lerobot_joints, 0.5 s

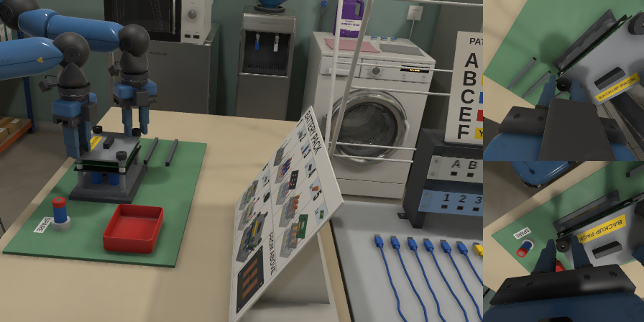R joints -21 11 88 0 -99 37, 474 -63 931, 0 0 -100, 28 96 0, 31. L joints -16 26 65 0 -91 -37, 570 74 931, 0 0 -100, -80 -60 0, 31. Torso joints 830. Base. Camera 863 -1061 1414, -2 90 -43, 100 5 7
{"right_j1.pos": -21.2, "right_j2.pos": 10.6, "right_j3.pos": 87.8, "right_j4.pos": -0.1, "right_j5.pos": -98.5, "right_j6.pos": 37.3, "right_grip.pos": 33, "left_j1.pos": -16.1, "left_j2.pos": 26.0, "left_j3.pos": 65.2, "left_j4.pos": 0.0, "left_j5.pos": -91.3, "left_j6.pos": -37.1, "left_grip.pos": 33, "t1.pos": 830.4, "forward.pos": 0.0, "left.pos": 0.0, "turn_left.pos": 0.0}

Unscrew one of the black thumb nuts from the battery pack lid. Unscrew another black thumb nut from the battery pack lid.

{"right_j1.pos": -21.1, "right_j2.pos": 10.3, "right_j3.pos": 88.1, "right_j4.pos": 0.1, "right_j5.pos": -98.3, "right_j6.pos": 99.6, "right_grip.pos": 33, "left_j1.pos": -16.1, "left_j2.pos": 26.0, "left_j3.pos": 65.2, "left_j4.pos": -0.1, "left_j5.pos": -91.3, "left_j6.pos": -99.2, "left_grip.pos": 33, "t1.pos": 830.4, "forward.pos": 0.1, "left.pos": 0.0, "turn_left.pos": 0.0}
